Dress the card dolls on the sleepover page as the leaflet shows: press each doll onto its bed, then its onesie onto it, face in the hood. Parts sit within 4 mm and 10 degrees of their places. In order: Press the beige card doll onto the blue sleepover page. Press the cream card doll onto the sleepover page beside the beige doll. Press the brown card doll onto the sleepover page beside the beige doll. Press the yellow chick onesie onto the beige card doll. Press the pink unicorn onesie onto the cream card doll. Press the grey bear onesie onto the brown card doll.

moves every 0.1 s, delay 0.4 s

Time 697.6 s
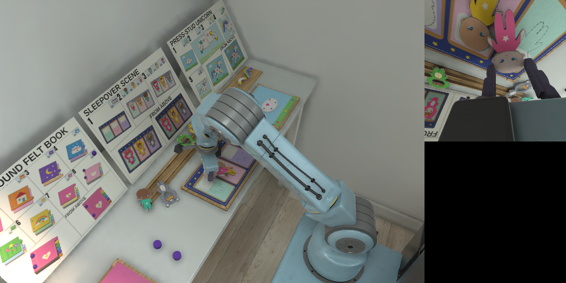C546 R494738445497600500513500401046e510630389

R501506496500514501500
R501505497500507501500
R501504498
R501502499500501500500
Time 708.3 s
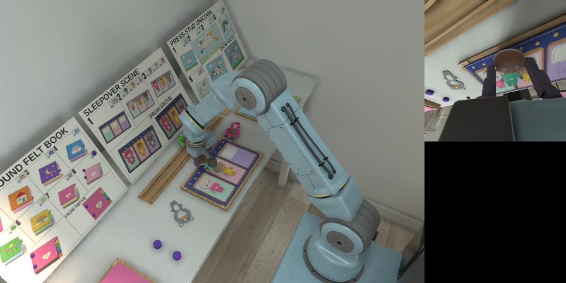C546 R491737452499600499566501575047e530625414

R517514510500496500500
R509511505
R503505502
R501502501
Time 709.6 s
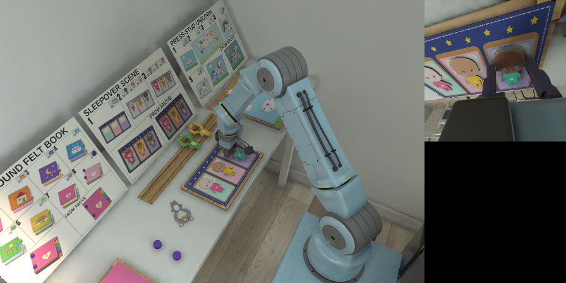C546 R512744464499600500553500585047e540627425

R500500500500500500507
hold
hold
hold
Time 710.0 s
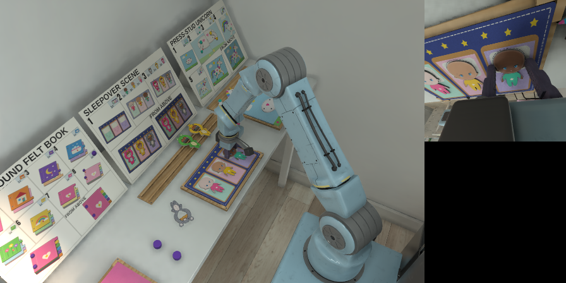C546 R512745465499600500554501584048e539628426

hold
R500496499
R501492499
R507492503
R513496507500500499460
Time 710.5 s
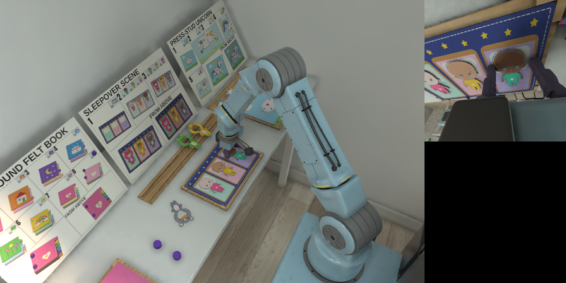C546 R512745465499600500553501584054e539628426

R516500508500500499460
R514503507500500500460
R508503504500500500466
R502501502
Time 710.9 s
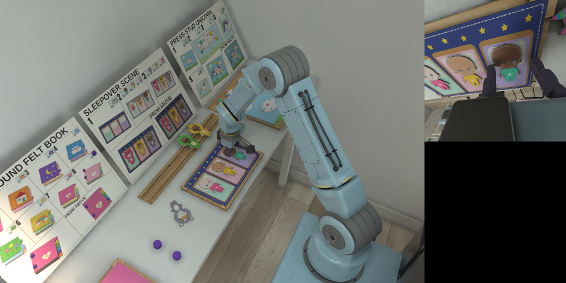C546 R514743465499600500553500585054e541626425

hold
R500500500500500500495
hold
hold
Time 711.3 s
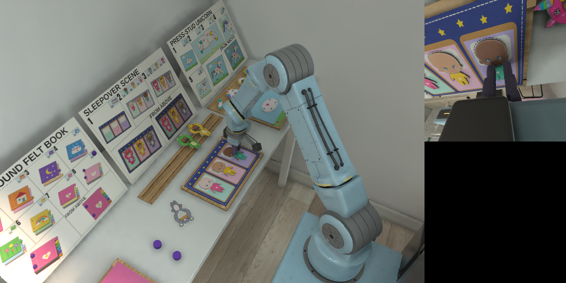C546 R519744468500600500554500584006e544626427

R500502500
R500505500
R500506500
R500505500
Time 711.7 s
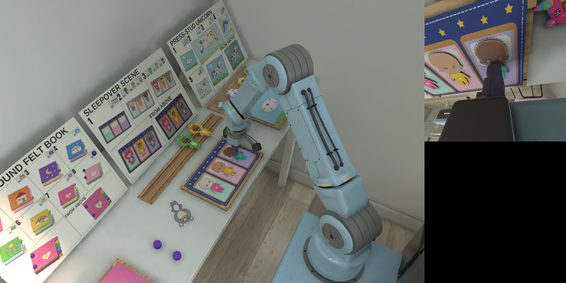C546 R519744468500600500554500584000e544626427

R500505500
R500506500
hold
hold
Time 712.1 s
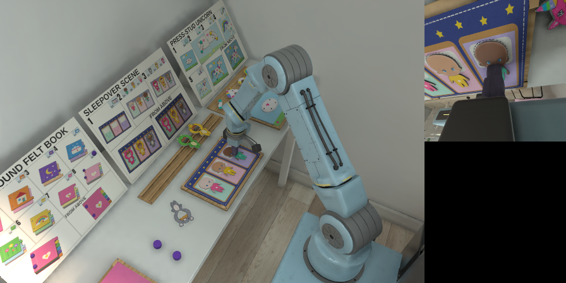C546 R519745468500600500553500585000e543627428

hold
R500497500
R498487502
R488477508
R478475515500500500540
R467483521500500500540
R462492526500500500540
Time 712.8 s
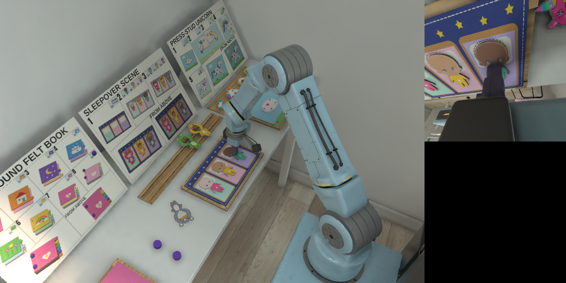C546 R519744468500600500554500584000e543627427

R458499528500500500540
R459501528500500500540
R458501528500499500527
R459502527
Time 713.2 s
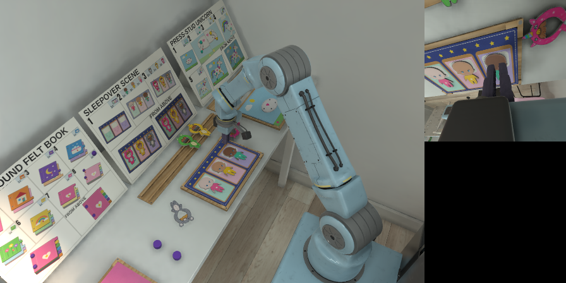C546 R506735477500600500553500585019e539629427

R465505523
R471508518
R482509512
R490508507
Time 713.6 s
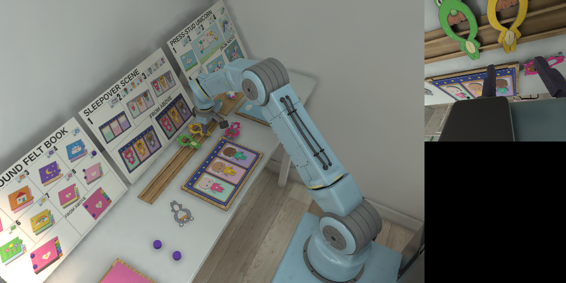C546 R489735489500600500553500585060e530643433

R496505503
hold
hold
hold
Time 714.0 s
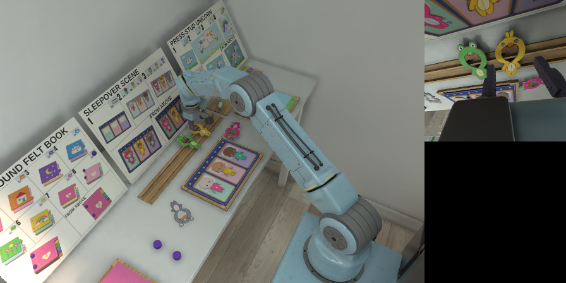C546 R480738495500600500553500585060e525652436

hold
R500507499
R500514499
R500515499500500501500
R500511499
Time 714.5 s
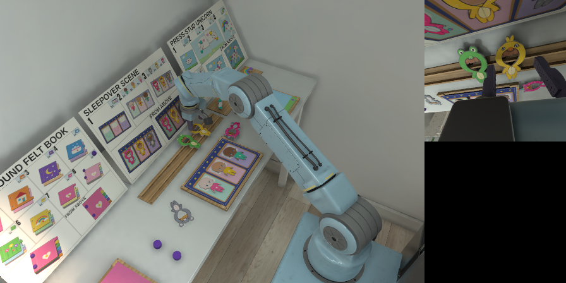C546 R480739495500600500553500585060e524654436

R500506500
hold
hold
R500500500500500500490
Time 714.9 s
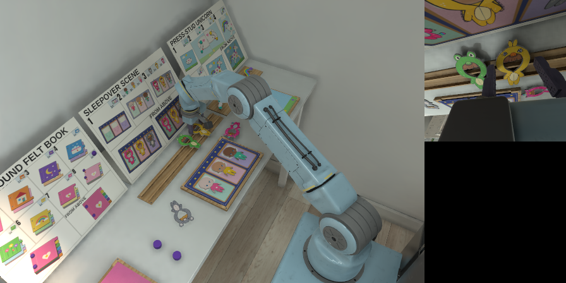C546 R480744495499600500553500585060e524656437

hold
hold
hold
hold
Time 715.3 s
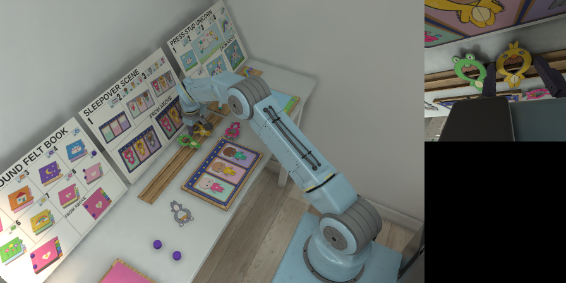C546 R479745495499600500553501585060e524656438

R500500500500500500494
hold
hold
R500490498
R502480495
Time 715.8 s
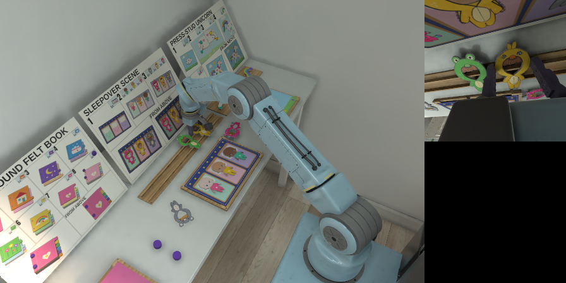C546 R479745495499600500553501585055e524656438

R509478482
R515482468
R520489458501500500500
R522496455501501500500
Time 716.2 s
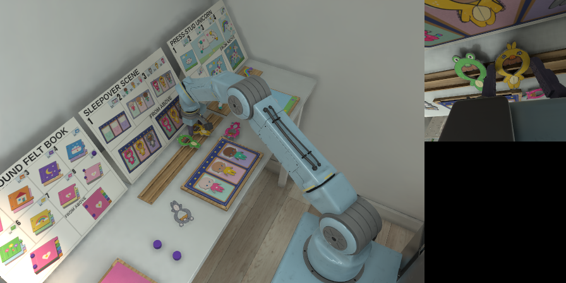C546 R479742494499600500553501585054e525653436

R523499453
R522499453500500501500
R522501453500500501500
R522503454
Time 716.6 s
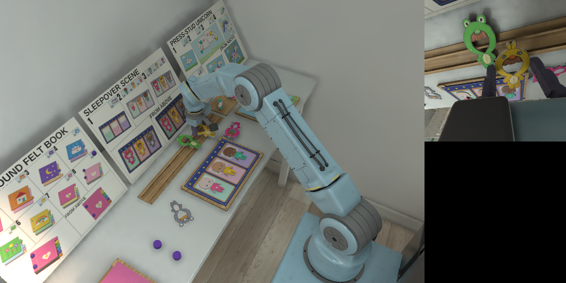C546 R485736483499600501553500585054e528640429

R519508461500501500500
R516512468
R510512480
R505510489
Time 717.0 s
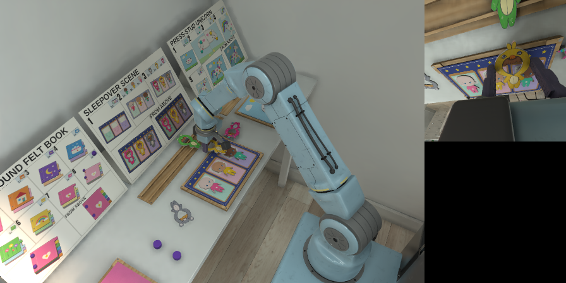C546 R494736462497600502554500584054e533627419

R502507496
hold
hold
hold
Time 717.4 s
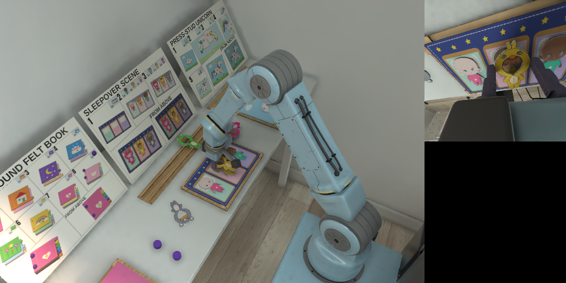C546 R501741447497600502554500584054e533623414

hold
R500503499
R500506499
R500506499501500501500
R501505500
R501503500500500500500
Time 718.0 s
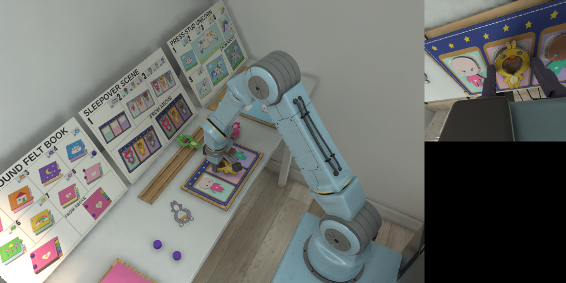C546 R501742447497600502554500584054e533623414

R500501500499500500514
R500500500500500500507
R500500500
hold
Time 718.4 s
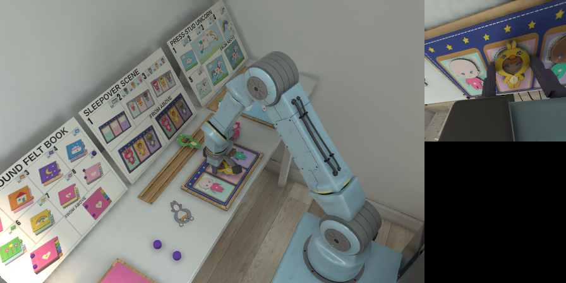C546 R501745447496600503554500584054e532624415

hold
hold
R500496500
R501492500
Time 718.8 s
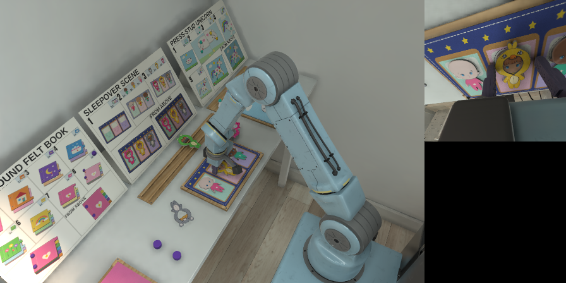C546 R501745447497600502554500584062e532624415

R510491502499500498500
R519494505498500497460
R521499507498500498460
R518503506499500499460
R511503503
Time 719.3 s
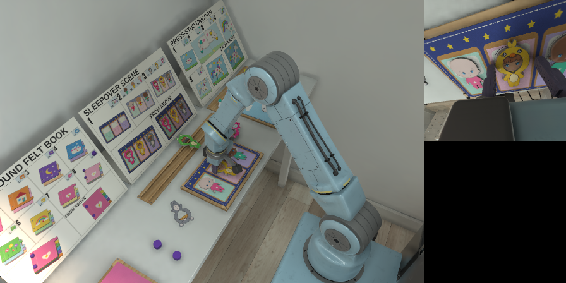C546 R502743447497600502554500584062e534623414

R504501501
R500500500500500500460
R500500500500500500460
R500500500500500500465
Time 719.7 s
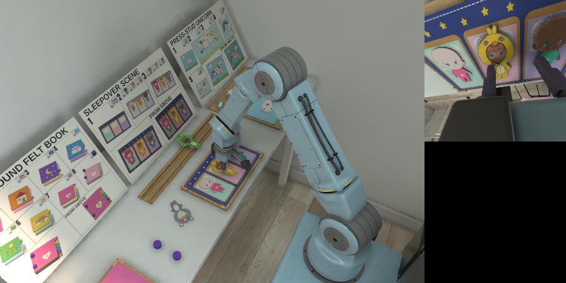C546 R510743449500600500554500584061e537622416

hold
hold
hold
R500503500
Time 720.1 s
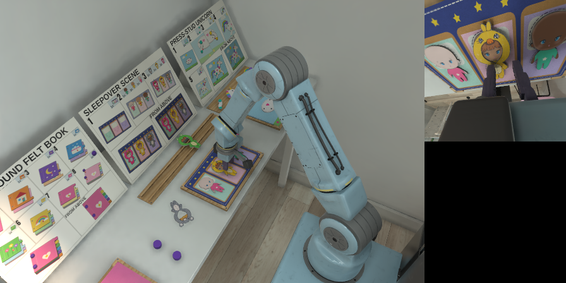C546 R510743449500600500554500584020e538622416

R500505500
R500506500
R500505500
R500504500
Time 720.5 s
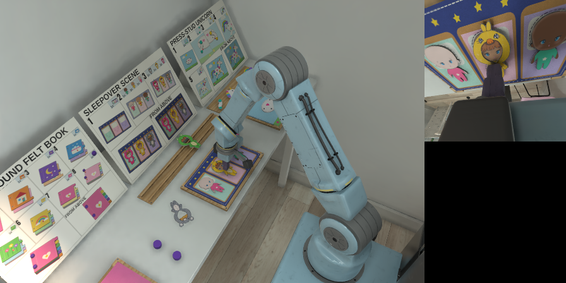C546 R510743449500600500554500584000e538622416

R500505500
hold
hold
hold
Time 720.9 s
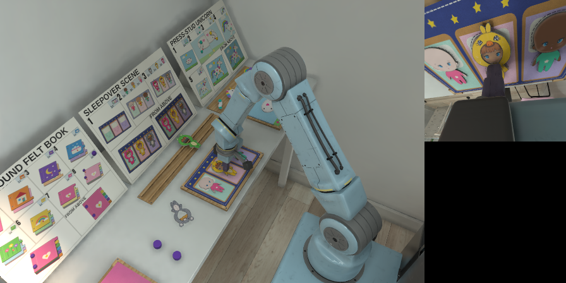C546 R510744449500600500554500584000e537623417

R500496501
R501486503500499500500
R503479509500496500500
R505480515500493500540e511492498
R507487523499485500540
R508492526499477500540
R509497529499471500540
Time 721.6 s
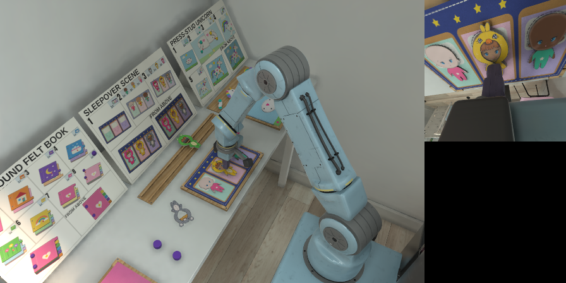C546 R511739451500600500552500585000e540620416

R509499529499467501540
R509500528498465501529
R508500528498464501500
R507501526499465502500
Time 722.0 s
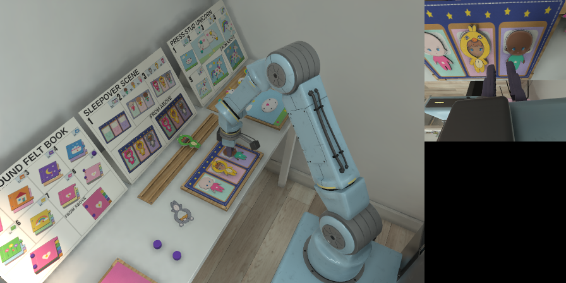C546 R514735460500600499529501596025e544620419

R508501525499466502500
R509500526499465502500
R508501527499465502500
R509502529499465503500
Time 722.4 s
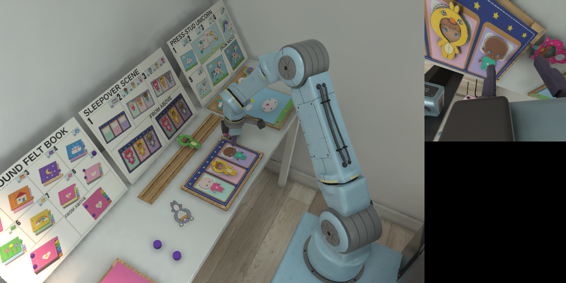C546 R518735473499600497471503596061e555626432

R509504530499466503500
R508508527499472502500
R506511521499479501500
R504512514500487501500
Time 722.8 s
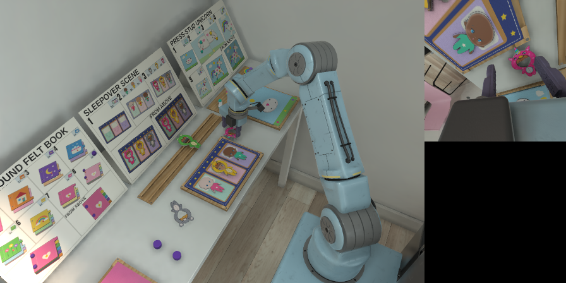C546 R522736485499600495427503569061e563632440

R503510508500494501500
R501506503500498500500
hold
hold
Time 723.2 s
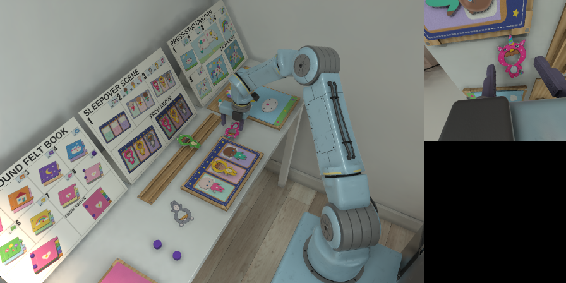C546 R526740494498600493409501541061e567640447

hold
hold
R499507499500500501500
R499513499
R499515500
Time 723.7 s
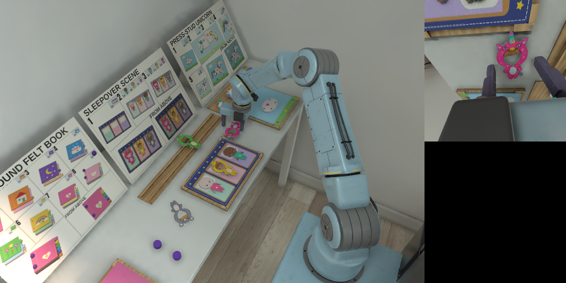C546 R526741495499600493408501539061e567641448

R499511500
R500507500
hold
hold
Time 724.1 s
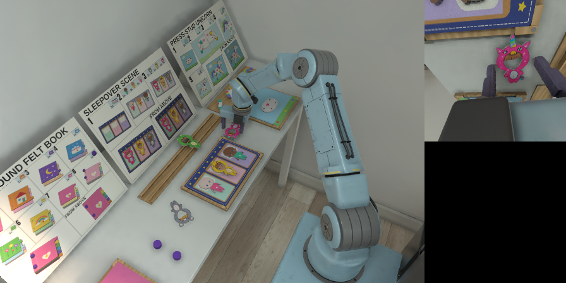C546 R526745495498600493408501539061e567642449

R500499500500501500490
hold
hold
hold
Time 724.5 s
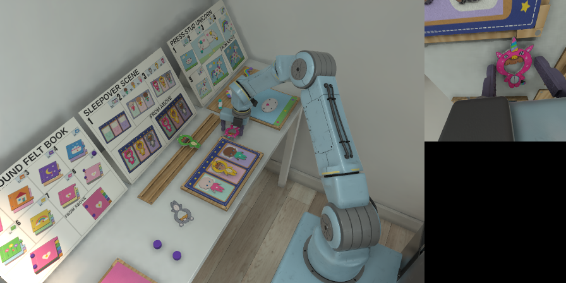C546 R525747495498600493408501539061e567644450

R500500500500500500495
hold
hold
R499490499
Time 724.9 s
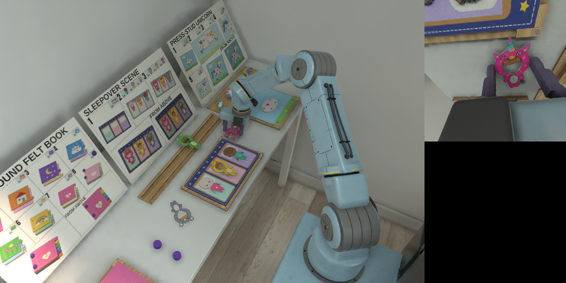C546 R525747495498600493408501540054e567644450

R498479497
R495475489500503500500
R490479480500508500500
R484486468501516499500
